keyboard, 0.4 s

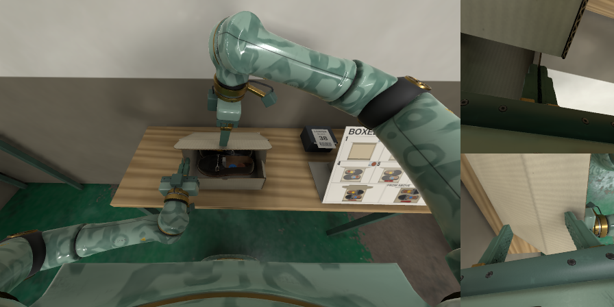R -18 302 309, -14 98 11, 1 11 -99, 80. L -157 454 301, 0 6 100, -100 2 0, 2. Base. Head 0 53. Camera 1376, 0 80 60, 100 0 0

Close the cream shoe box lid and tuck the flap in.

R> f63 s1 x1 L> x2
